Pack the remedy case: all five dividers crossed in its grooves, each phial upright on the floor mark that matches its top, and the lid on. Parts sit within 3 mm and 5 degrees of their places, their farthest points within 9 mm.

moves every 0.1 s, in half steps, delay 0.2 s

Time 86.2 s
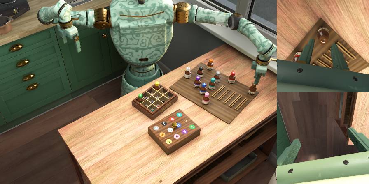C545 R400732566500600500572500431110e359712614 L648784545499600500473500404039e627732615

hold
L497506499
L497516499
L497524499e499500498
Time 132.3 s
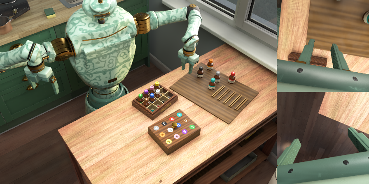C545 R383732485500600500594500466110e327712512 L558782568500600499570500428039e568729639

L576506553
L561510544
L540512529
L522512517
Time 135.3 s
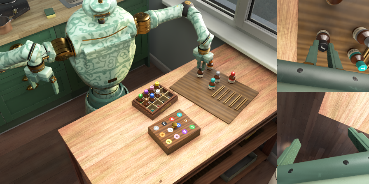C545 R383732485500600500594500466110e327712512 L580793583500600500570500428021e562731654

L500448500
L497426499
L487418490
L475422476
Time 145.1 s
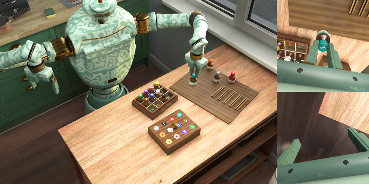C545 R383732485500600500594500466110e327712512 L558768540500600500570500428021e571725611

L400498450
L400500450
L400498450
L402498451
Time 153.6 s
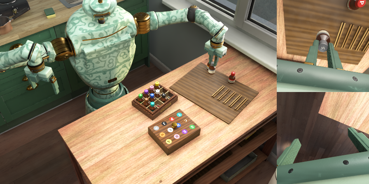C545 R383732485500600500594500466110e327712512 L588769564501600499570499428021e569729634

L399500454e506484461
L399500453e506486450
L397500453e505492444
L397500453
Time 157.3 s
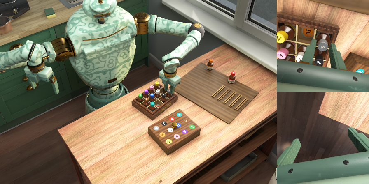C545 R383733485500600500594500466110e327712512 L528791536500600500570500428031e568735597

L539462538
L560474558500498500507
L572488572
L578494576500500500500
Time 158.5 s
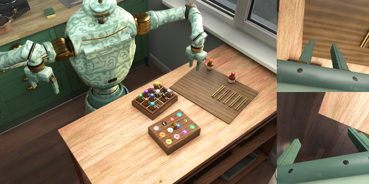C545 R383732485500600500594500466110e327712512 L569781574500600500570500429038e566731645

L578500574
L577502572
L567506564e485504526
L553510552e491508515
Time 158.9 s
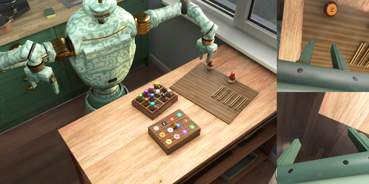C545 R383732485500600500594500466110e327712512 L586782591500600500570500429038e560729658

L535510533
L518512518
L507508508
L503502503500500500500
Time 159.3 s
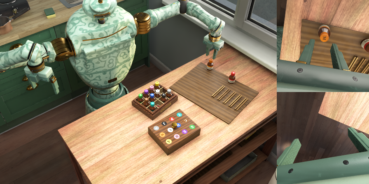C545 R383732485500600500594500466110e327712512 L597784600500600500570500429038e557730661

hold
hold
L499506498
L501514497
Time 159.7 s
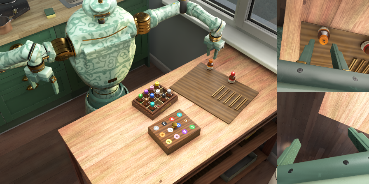C545 R383732485500600500594500466110e327712512 L597785601500600500570500429038e557730662

L502524499
L501528502
L500524500
L500518500
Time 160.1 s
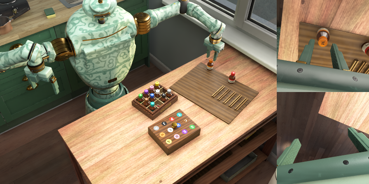C545 R383732485500600500594500466110e327712512 L598788601500600500570500429038e557730661

L500512500
L498508501
hold
hold
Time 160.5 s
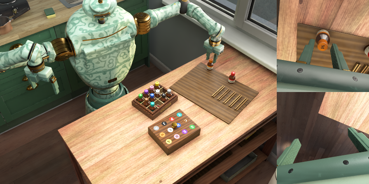C545 R383732485500600500594500466110e327712512 L598792601500600500570500429038e557731661

L501500502500500500474
hold
hold
hold
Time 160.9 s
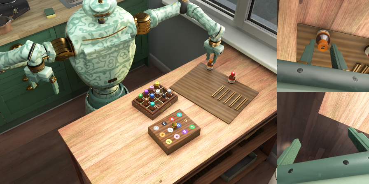C545 R383732485500600500594500466110e327712512 L598793601500600500570500429022e557731661

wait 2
L500488500
L500472500
L498446501
L497424497
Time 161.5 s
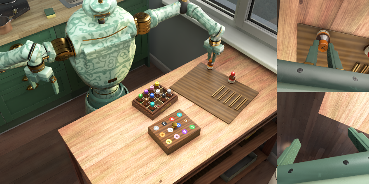C545 R383732485500600500594500466110e327712512 L598791601500600500570500429021e557730661

L485416489
L469422476
L447440459
L426462446
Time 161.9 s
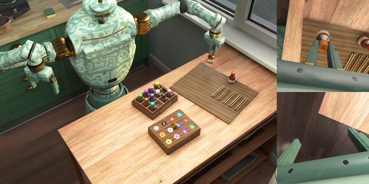C545 R383732485500600500594500466110e327712512 L595775599500600500570500429021e557729661

L414480438
L411492435
L410498433
L408500434
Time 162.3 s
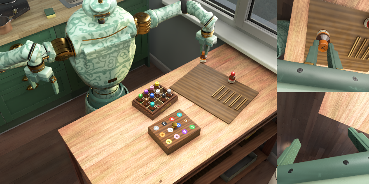C545 R383732485500600500594500466110e327712512 L580768588501600500570500429021e560728657

L408500434
L408500434e531506427
L408500434e527500418
L411498435500500500500e524496410
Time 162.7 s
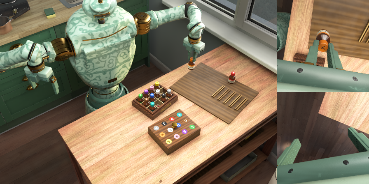C545 R383732485500600500594500466110e327712512 L560768574500600500570500429021e565729646

L408500434
L408500434
L411500435
L414502438
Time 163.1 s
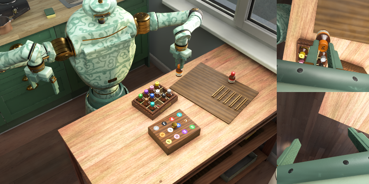C545 R383733485500600500594500466110e327712512 L541768559501600500570500429021e570729627

L426504446
L439508456
L461512473
L477512486
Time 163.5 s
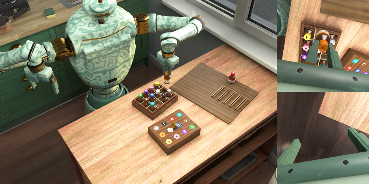C545 R383733485500600500594500466110e327712512 L524769547500600500570500429021e570727604

L491508495500500500500
L497502499
hold
hold
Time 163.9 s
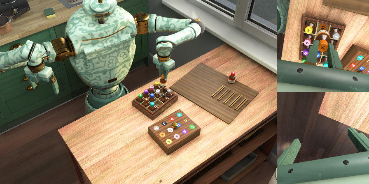C545 R383732485500600500594500466110e327712512 L520771544500600500570500429021e568728597

L499508503
L499522503
L501538502
L501550502
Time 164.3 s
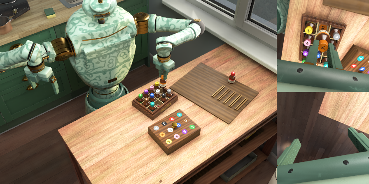C545 R383732485500600500594500466110e327712512 L520773544500600500570500429021e568728597

L501550502
L498544501
L498538501
L501536502
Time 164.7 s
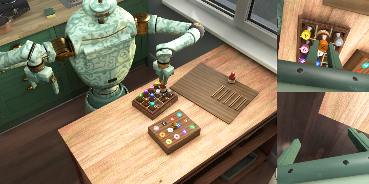C545 R383732485500600500594500466110e327712512 L520783544500600500570500429021e569735598

L501530502
L501524502
L498516501
L500510500500500500510
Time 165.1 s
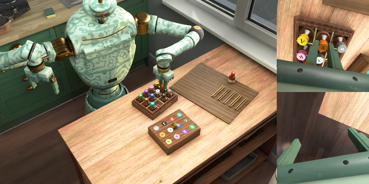C545 R383732485500600500594500466110e327712512 L520791544500600500570500429021e568740598

hold
hold
hold
hold
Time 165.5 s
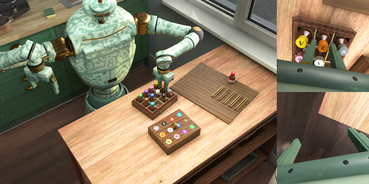C545 R383733485500600500594500466110e327712512 L520793544500600500570500429031e568742599

hold
L500486500
L501472502
L509460505
L525454507
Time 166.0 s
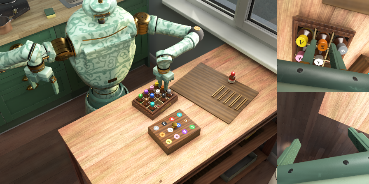C545 R383733485500600500594500466110e327712512 L520791544500600500570500429031e568741598

L553462513
L579476520500500500508
L597490526
L606496526
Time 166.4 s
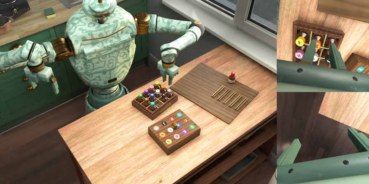C545 R383733485500600500594500466110e327712512 L528783546500600500570500429036e570736603

L608498527500500500500
L609500529
L609500529
L608500527
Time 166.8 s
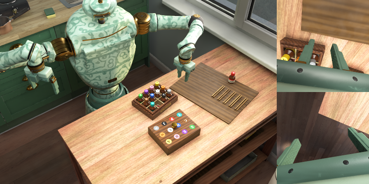C545 R383733485500600500594500466110e327712512 L551782552499600500570501429039e571735620

L607498525
L607500525
L607500525499500498500
L608498527
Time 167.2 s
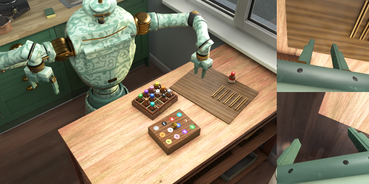C545 R383732485500600500594500466110e327712512 L574782557499600500570501429039e570734629

L608500527
L607500525
L607500525
L605500524
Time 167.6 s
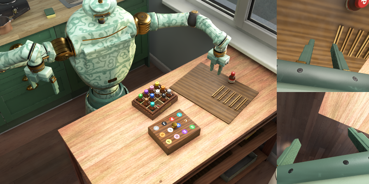C545 R383732485500600500594500466110e327712512 L598782563499600500570501429039e570735630

L591504521
L573508516
L547512509
L525512503
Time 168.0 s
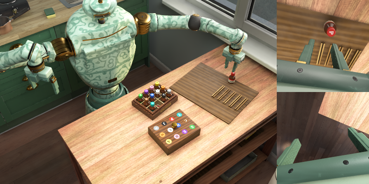C545 R383732485500600500594500466110e327712512 L619783568499600500570501429039e571736623

L509508501
hold
hold
hold
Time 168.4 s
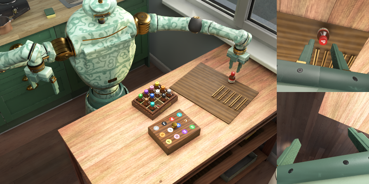C545 R383732485500600500594500466110e327712512 L624785569499600500570501429039e571737618

L499506498
L499514498
L499524498
L499528498
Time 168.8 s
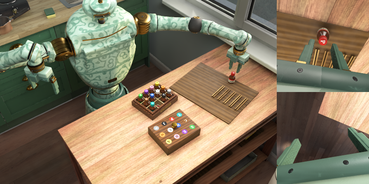C545 R383732485500600500594500466110e327712512 L624786569500600500570500429039e571737618

L499524498
L500518500497500499500
L500514500
L500508500
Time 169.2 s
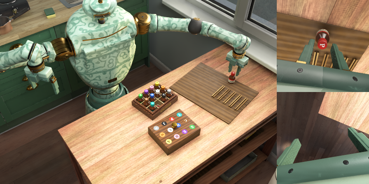C545 R383732485500600500594500466110e327712512 L624791568500600500570500429039e571739618

hold
hold
L499500503500500500473
hold
